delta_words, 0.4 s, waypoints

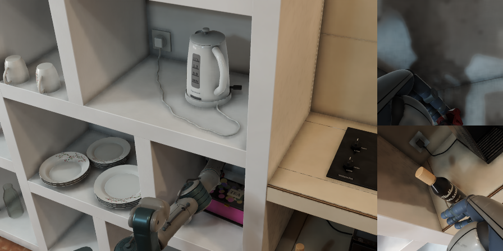R 239 1259 958, -74 24 63, 65 50 57, 93, tips 15 -10 122, 21 103 119, 4 105 123, -13 105 119, -28 101 98. L 81 1346 1597, -7 100 -1, 9 0 -100, 0, tips 15 -38 120, 25 -53 120, 7 -53 122, -8 -29 66, -17 -31 58. Camera 1360, -2 56 83, 100 3 0

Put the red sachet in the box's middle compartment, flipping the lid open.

R right 0 L right 4 up 39 near 9 tipaway 7 cw 7 tipleft 3t501487495i497509496m499508496r500500497l501500499
